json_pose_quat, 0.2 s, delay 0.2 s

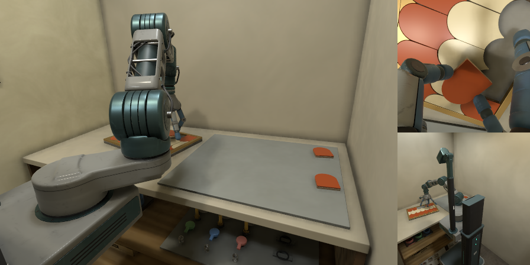R 577 91 61, -7 4 -100, 79 -61 -8, 51, tips 0 -35 157, 101 0 154, 0 36 157, -108 0 151. Base. Camera -218 -453 379, 84 43 -33, 43 -90 -5
{"arm": {"position": [0.577, 0.091, 0.061], "rotation": [0.034, -0.896, -0.443, 0.024], "gripper": 0.051, "thumb": [0.000, -0.035, 0.157], "index": [0.101, 0.000, 0.154], "middle": [0.000, 0.036, 0.157], "ring": [-0.108, 0.000, 0.151]}, "base": [0.000, 0.000, 0.000]}

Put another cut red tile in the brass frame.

{"arm": {"position": [0.629, 0.159, 0.061], "rotation": [0.052, -0.996, -0.076, 0.006], "gripper": 0.037, "thumb": [0.000, -0.027, 0.154], "index": [0.102, 0.000, 0.154], "middle": [0.000, 0.025, 0.153], "ring": [-0.109, 0.000, 0.150]}}
